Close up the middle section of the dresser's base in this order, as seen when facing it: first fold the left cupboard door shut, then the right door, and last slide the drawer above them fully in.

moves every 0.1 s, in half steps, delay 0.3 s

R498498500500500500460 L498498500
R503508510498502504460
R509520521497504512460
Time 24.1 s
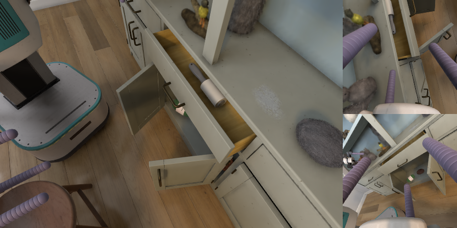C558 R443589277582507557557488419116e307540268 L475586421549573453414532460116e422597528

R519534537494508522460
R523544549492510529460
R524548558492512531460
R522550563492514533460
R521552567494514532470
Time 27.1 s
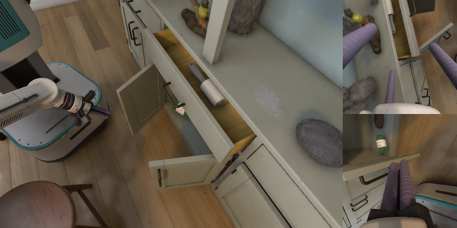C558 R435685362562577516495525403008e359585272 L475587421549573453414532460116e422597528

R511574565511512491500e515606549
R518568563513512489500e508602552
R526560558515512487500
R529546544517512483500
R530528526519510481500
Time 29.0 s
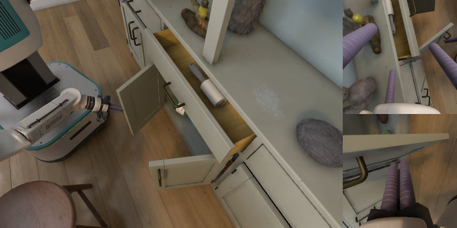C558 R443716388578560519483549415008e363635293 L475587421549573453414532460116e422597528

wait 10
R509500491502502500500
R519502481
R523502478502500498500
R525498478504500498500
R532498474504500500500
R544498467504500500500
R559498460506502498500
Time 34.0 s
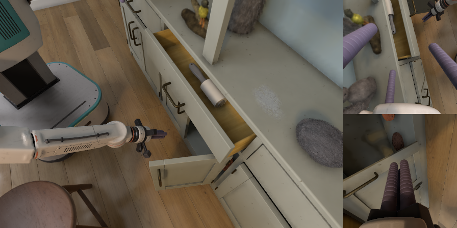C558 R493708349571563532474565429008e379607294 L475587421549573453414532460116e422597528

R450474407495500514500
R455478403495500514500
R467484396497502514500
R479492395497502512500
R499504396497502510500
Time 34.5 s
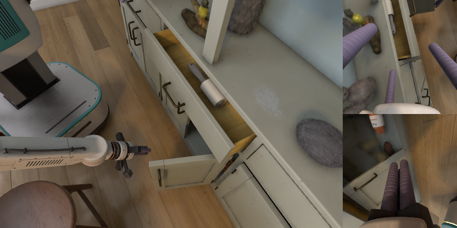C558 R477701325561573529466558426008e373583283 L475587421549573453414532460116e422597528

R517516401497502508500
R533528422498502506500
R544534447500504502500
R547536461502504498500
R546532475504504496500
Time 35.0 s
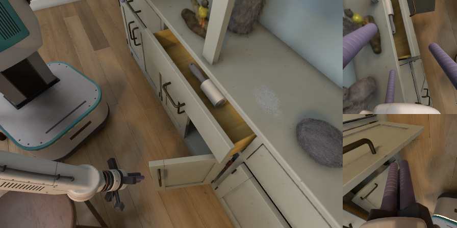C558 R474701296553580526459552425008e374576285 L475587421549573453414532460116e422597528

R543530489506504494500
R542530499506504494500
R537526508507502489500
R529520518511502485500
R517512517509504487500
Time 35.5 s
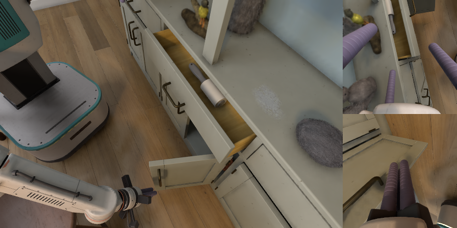C558 R486710287554579528457555428008e380596293 L475587421549573453414532460116e422597528

hold
R498496500502500498500
hold
hold
hold
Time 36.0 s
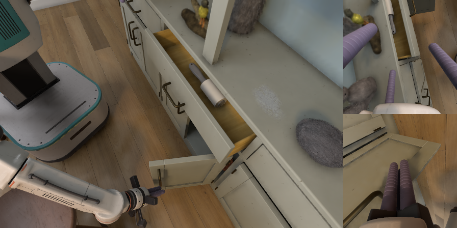C558 R493716289561572531461563433008e380610297 L475587421549573453414532460116e422597528

hold
hold
R498496502
hold
hold
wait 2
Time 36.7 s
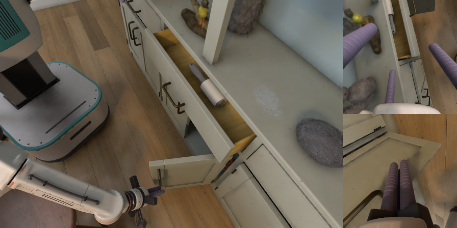C558 R493715290561572532461563433008e380611297 L475587421549573453414532460116e422597528

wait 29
R495498514502504500500
R492498529502506498500
R492498533502506498500
R492498537504506498500
R493498549506508498500
R492498563508512495500
R496496580508514495500
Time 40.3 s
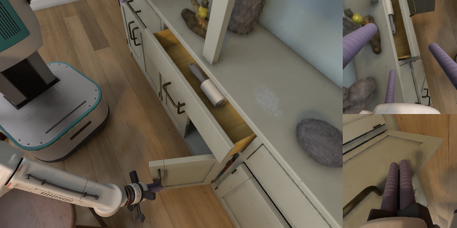C558 R492715294563571531459564435008e379606294 L475587421549573453414532460116e422597528

R502496594510516493500
R511498601510518493500
R519498601510518493500
R529496598509518491500
R539496594509518491500e489588541
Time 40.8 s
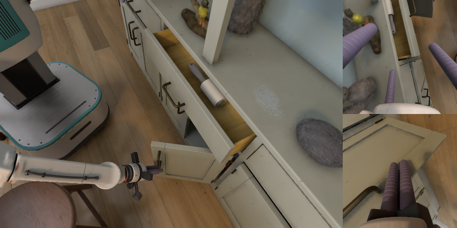C558 R492715314569567527455570445008e375606289 L475587421549573453414532460116e422597528

R548496587509520491500e504582562
R556496586509520489500e513576579
R562498580509518489500e521568597
R567498574509518491500
R562496560507516491500
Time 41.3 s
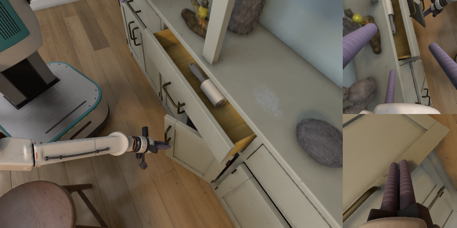C558 R501715341577560520451577460008e373626297 L475587421549573453414532460116e422597528

R555498546505514492500
R542498531504510494500
R528498522502506496500
R519496513502504498500
R511496509
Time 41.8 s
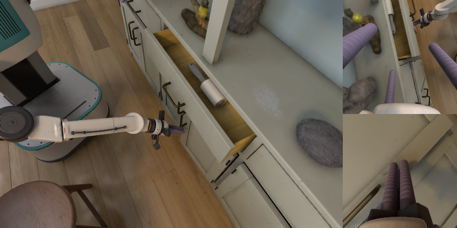C558 R518715359584553512452583474008e380638326 L475587421549573453414532460116e422597528

R504496504
R502496502500500498500
hold
hold
hold
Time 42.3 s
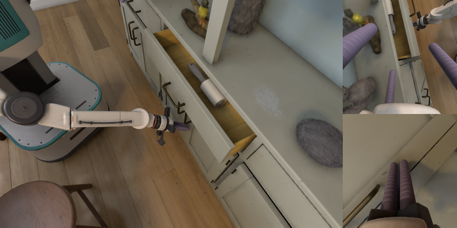C558 R523715362585551510452585477008e383638337 L475586421549573453414532460116e422597528

hold
hold
R487496491500500502500
R473492480500500504500
R462482475500500506500
R458472477500498506500
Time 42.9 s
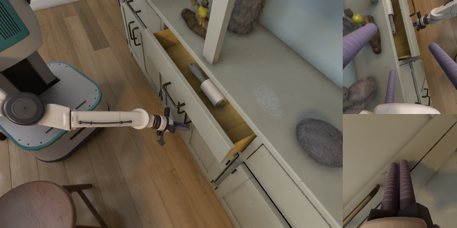C558 R523715362585551510452585477008e383638337 L475587421549573453414532460116e422597528

R456468479500498506500
R456456477501498508500
R454438477501498508500e488448413
R452424479501498508500
R455414481501498508500
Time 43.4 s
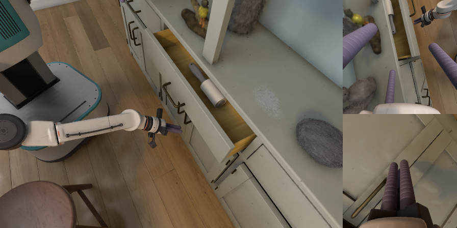C558 R512709356582556510448582477008e377638315 L475587421549573453414532460116e422597528

R457406483501498508500
R459402485499498508500
R463400489499498508500
R466398494500498506500
R470396498500498506500
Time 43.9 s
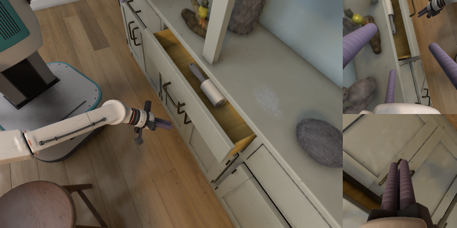C558 R500686350578561511442578476008e372622293 L475587421549573453414532460116e422597528

R474396502500498506500
R480394507500498506500
R489396515500498506500
R504402524500500506500e521428511
R522416533500500504500
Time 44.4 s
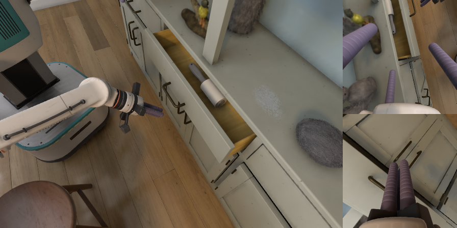C558 R492658349575565512439575476008e369602281 L475587421549573453414532460116e422597528

R532438534498498504500
R534466528
R527484518
R513494509
hold
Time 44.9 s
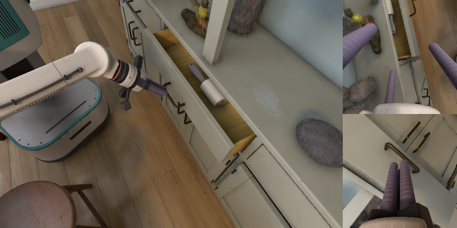C558 R497637357572569512435572474008e375585285 L475587421549573453414532460116e422596528

hold
hold
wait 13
R510496505
R525496510502500498500
R529498514
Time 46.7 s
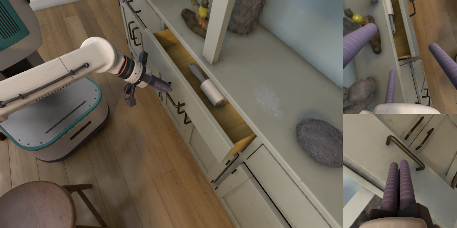C558 R499636358572569512435572474008e378584288 L475587421549573453414532460116e422596528

R529498514500500496500
R535496520500498496500
R546496525500498496500
R556496530502498494500
R558496530501498492500
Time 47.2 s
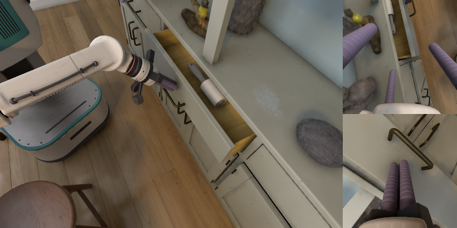C558 R506636361572568513436573475008e382585293 L475587421549573453414532460116e422596528

R548496525
R535496520502500496500
R523496512
R515496509
R513496507500498498500
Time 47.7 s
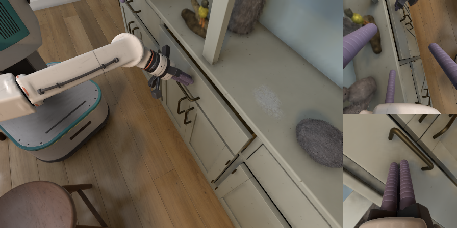C558 R519636369575565514439575474008e390588306 L475587421549573453414532460116e422596528

R511496507
R508496505500500496500
hold
R506496504
L498498500
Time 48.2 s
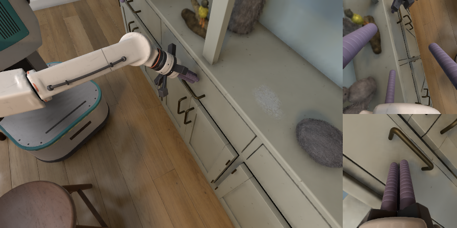C558 R523636371575565515440576474008e392589310 L475586421549573453414532460116e422596528

hold
hold
hold
R485494493
R462492479
R437490458
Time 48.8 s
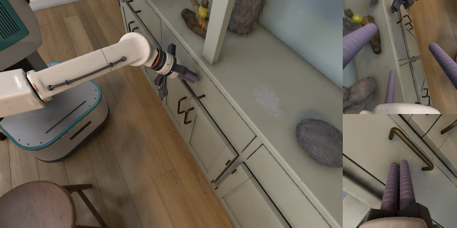C558 R523636371575564515441576474008e392589310 L475586421549573453414532460116e422596528

R422482447500500500540 L498496500
R418476437500500502540 L498498498
R424474439500498502540 L498498500
R440474450500498502540
R455480463500500502540
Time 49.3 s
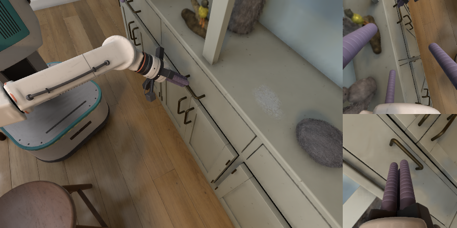C558 R512634363577563515442577474008e384588296 L475586421549573453414532460116e422596528

R475488480500500502540
R491496493500500500538
R498498500500500500500
hold
L496498498
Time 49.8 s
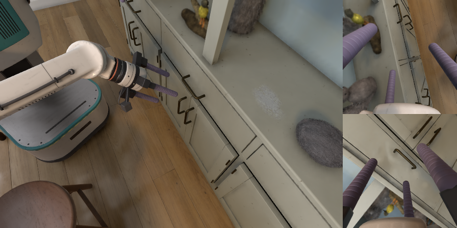C558 R498628351576563515441577474103e372584282 L475586421549573453414532460116e422597528

hold
R498498498
hold
hold
hold
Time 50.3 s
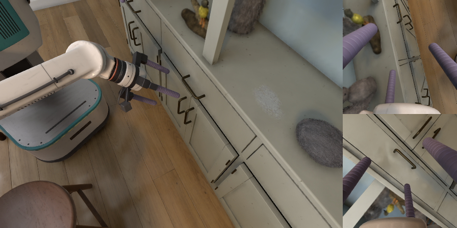C558 R498628351576563515441577474116e372584282 L475587421549573453414532460116e422596528

hold
hold
hold
hold
hold
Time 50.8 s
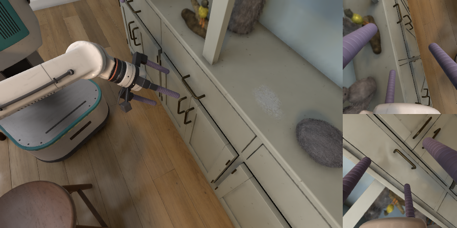C558 R498629351576563515441577474116e371584282 L475587421549573453414532460116e422596528

hold
hold
hold
hold
hold
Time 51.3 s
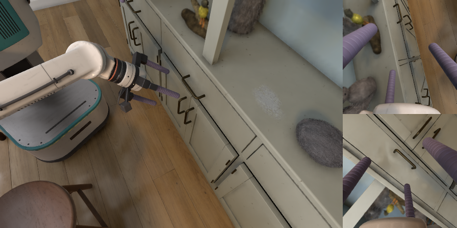C558 R498629351576563515441577474116e371584282 L475587421549573453414532460116e422596528

done
